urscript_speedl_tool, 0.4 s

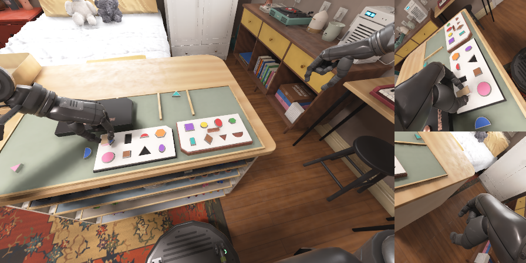R 397 273 419, 0 100 -1, -61 1 79, 24, tips 15 20 124, 15 74 126, 6 43 74, -10 40 66, -22 39 60. L -254 357 240, 0 100 -1, -93 -1 -36, 6, tips 15 -32 124, 15 -61 126, 7 -44 64, -10 -41 57, -22 -41 52. Base. Camera 418, 3 80 60, 100 -3 0

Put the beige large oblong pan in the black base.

speedl(in_tool([-0.001, 0.000, 0.001, 0.00, 0.00, 0.00]), a=5) # right
rq_move(190) # right
set_thumb([0.000, 0.000, 0.000]) # right
set_index([0.000, 0.000, 0.000]) # right
set_middle([0.000, 0.000, 0.000]) # right
set_ring([0.000, 0.000, 0.000]) # right
set_little([0.000, 0.000, 0.000]) # right
speedl(in_tool([-0.022, -0.114, 0.030, -0.01, -0.01, 0.31]), a=5) # left
rq_move(255) # left
set_thumb([0.000, 0.000, 0.000]) # left
set_index([0.000, 0.000, 0.000]) # left
set_middle([0.000, -0.003, -0.004]) # left
set_ring([-0.001, -0.003, -0.003]) # left
set_little([0.000, 0.000, 0.000]) # left
set_base([0.000, 0.000, 0.000])
